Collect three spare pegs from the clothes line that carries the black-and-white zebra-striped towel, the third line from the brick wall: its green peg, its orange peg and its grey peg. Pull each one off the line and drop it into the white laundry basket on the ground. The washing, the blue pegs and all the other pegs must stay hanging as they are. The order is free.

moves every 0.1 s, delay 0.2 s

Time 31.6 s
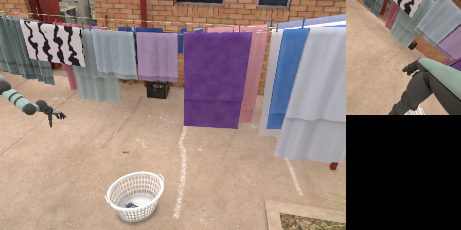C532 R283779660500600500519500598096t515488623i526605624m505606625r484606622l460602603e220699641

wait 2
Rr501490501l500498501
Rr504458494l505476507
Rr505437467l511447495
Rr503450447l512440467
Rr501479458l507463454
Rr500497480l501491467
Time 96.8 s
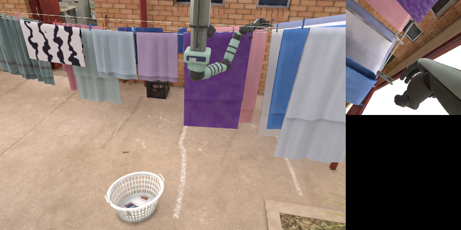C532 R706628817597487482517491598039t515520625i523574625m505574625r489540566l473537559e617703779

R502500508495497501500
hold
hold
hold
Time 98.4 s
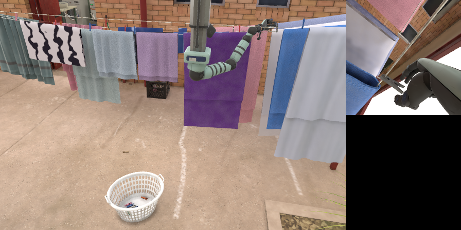C532 R723632820598486489509488599039t515520625i523574625m505574625r489540566l473537559e626701768

R500500501
hold
Rt500502500i500499500m500498500
R501500501t500506500i500496500m500495500
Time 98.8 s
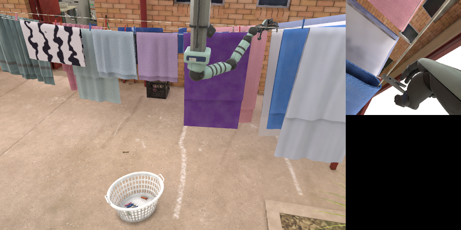C532 R723632820598486489510487599039t515520625i523574625m505574625r489540566l473537559e626701768

R502499501m500495500
Rt500505500i500496500m500495500
Rt500505500i500496500m500495500
Rt500505500i500496500m500495500
Rt500505500i500496500m500495500
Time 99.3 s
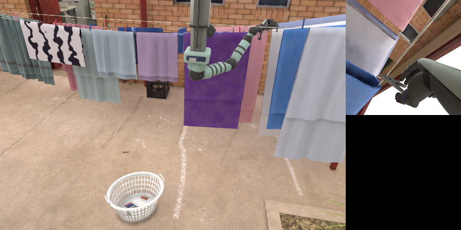C532 R724631820598486489510487599027t515526625i522569625m505568625r489540566l473537559e626700768

Rt500505500i500496500m500495500
Rt500505500i500496500m500495500
Rt500500499i500496500m500499500
Rt500500499i500496500
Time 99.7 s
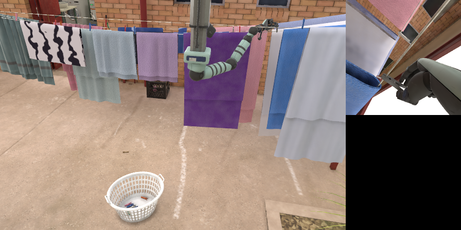C532 R724632820598486489509487599016t515532625i522564625m505562626r489540566l473537559e626700768

Ri500496500
Ri500496500
Ri500500499m500499500
Rt501514496i500494498m500493497r500500499l500500499
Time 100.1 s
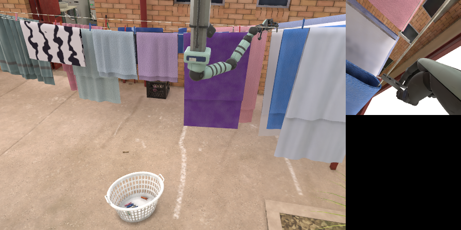C532 R724632820598486489509487599015t515531624i522560625m505562626r489540566l473537559e626700768

Rt503528489i499488495m500486493r500500497l500500498
Rt504536483i499482493m500483491l500500497
Rt505533484r500500497
Rt504527486i499482492r500500497l500500498
